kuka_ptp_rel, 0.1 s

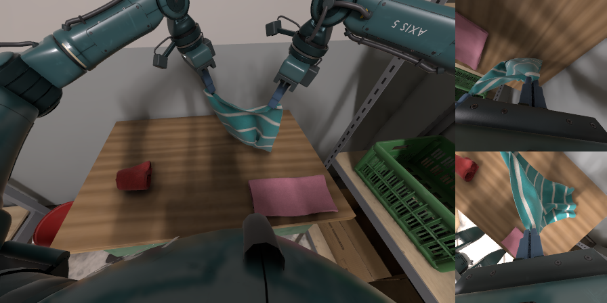R joints 102 27 -86 86 -77 83 -10, 515 -49 1056, 10 28 -95, 94 -34 0, 2. L joints 93 34 -74 82 91 -88 -4, 567 131 1056, 21 -26 -94, 79 61 1, 2. Torso joints 366. Base. Camera 108 12 1293, 67 10 -73, 15 -99 0

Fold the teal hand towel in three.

R: PTP_REL {A1 1.57, A2 -0.40, A3 1.33, A4 -1.27, A5 2.11, A6 3.16, A7 -3.39}
R: GRIP(0.9)
L: PTP_REL {A1 2.17, A2 0.32, A3 0.67, A4 1.11, A5 2.07, A6 -3.80, A7 -0.38}
L: GRIP(0.2)
